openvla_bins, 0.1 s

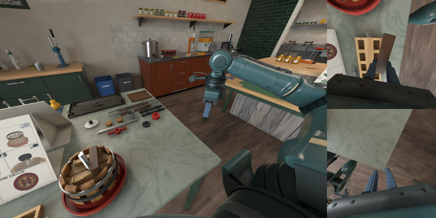R 185 14 470, 1 83 56, 42 -51 75, 21. L -439 324 230, 0 83 56, 32 53 -79, 25. Base. Camera 528, 0 -82 -57

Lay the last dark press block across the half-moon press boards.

128 128 128 128 128 128 50 138 112 138 128 152 145 3 128 128 128
